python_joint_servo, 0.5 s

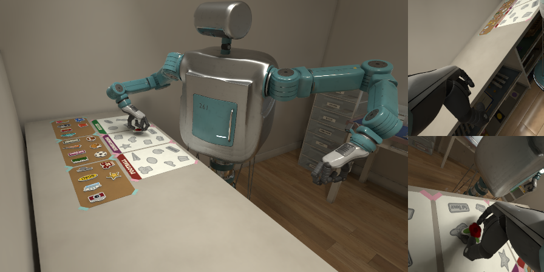R joints -48 43 49 124 97 -100 -106, 152 -410 20, 1 0 -100, -26 97 0, 23, tips 17 20 107, 17 71 108, 6 45 62. L joints 79 125 -87 124 125 -48 -59, 273 459 132, 0 0 -100, -77 64 0, 28, tips 16 -17 107, 16 -76 107, 6 -44 75. Torso joints 260. Base. Camera 983 429 535, -80 -44 -41, -51 86 7
right.servo_j([-0.844, 0.755, 0.857, 2.169, 1.692, -1.747, -1.856])
right.gripper.move(0.023)
right.move_thumb(0.017, 0.020, 0.107)
right.move_index(0.017, 0.071, 0.108)
right.move_middle(0.006, 0.045, 0.062)
left.servo_j([1.380, 2.188, -1.517, 2.164, 2.184, -0.831, -1.024])
left.gripper.move(0.028)
left.move_thumb(0.016, -0.017, 0.107)
left.move_index(0.016, -0.076, 0.107)
left.move_middle(0.006, -0.044, 0.075)
torso.move(0.260)
base.move(0.000, 0.000, 0.000)

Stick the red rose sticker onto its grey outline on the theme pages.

right.servo_j([-0.873, 0.729, 0.879, 2.144, 1.679, -1.772, -1.914])
right.gripper.move(0.007)
right.move_thumb(0.017, 0.029, 0.104)
right.move_index(0.018, 0.061, 0.104)
left.servo_j([1.379, 2.188, -1.517, 2.164, 2.183, -0.831, -1.023])
left.move_thumb(0.017, -0.017, 0.106)
left.move_index(0.016, -0.077, 0.107)
